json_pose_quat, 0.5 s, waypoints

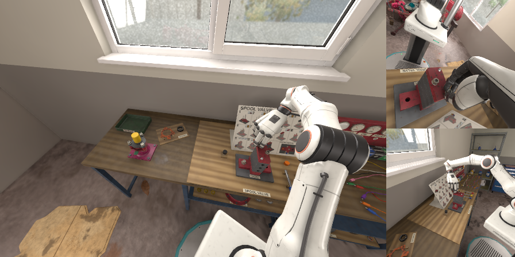R 591 138 215, -5 2 -100, -93 36 6, 4, tips 19 55 175, 34 78 176, 9 84 178, -14 61 79, -32 59 72. Base. Camera 8 203 807, 56 40 -73, 58 -82 0
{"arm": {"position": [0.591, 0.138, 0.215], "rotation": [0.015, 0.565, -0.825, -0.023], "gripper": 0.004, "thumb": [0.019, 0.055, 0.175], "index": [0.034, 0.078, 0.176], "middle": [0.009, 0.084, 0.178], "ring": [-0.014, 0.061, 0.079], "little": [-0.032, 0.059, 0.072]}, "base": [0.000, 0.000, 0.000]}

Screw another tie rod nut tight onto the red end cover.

{"arm": {"position": [0.591, 0.138, 0.216], "rotation": [0.014, 0.561, -0.827, -0.022], "gripper": 0.010, "thumb": [0.019, 0.052, 0.176], "index": [0.034, 0.081, 0.176], "middle": [0.008, 0.087, 0.179]}}
